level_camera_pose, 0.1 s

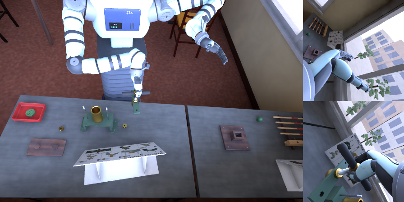R 19 794 552, -14 98 -14, 26 -10 -96, 8, tips 13 26 104, 20 48 105, 5 46 105. L 343 478 567, -11 -17 -98, -92 -35 17, 81, tips 13 10 103, 18 -89 104, 3 -89 105. Base. Camera 1094, 11 83 54, 99 -13 0
R505698388486598486526490404008t500500500i500500500m500500500 L586619392489483402408465517081t500500500i500500500m500500500 B500500500

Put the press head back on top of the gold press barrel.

R500690387490598483550490414000t501517494i498492497m499492496
